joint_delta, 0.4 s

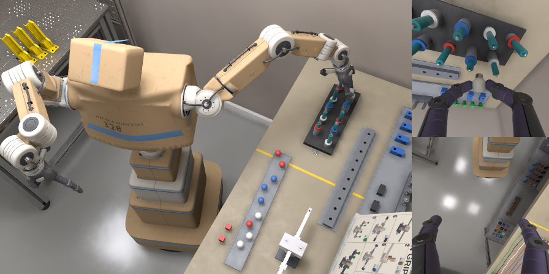R joints 157 -11 -146 67 -65 85 60, 387 -131 1257, 0 0 -100, 0 100 0, 126, tips 0 -74 146, 0 74 147. L joints 51 139 -133 67 -1 35 49, -238 797 998, 3 40 -92, -100 8 1, 17, tips 0 15 146, 0 -19 146. Torso joints 517. Base. Camera 778 477 2365, -48 -14 -87, -14 99 -8

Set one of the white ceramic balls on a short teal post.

R500501501501499499500500i500500500 L580475458383476528511485t500480491i500530485
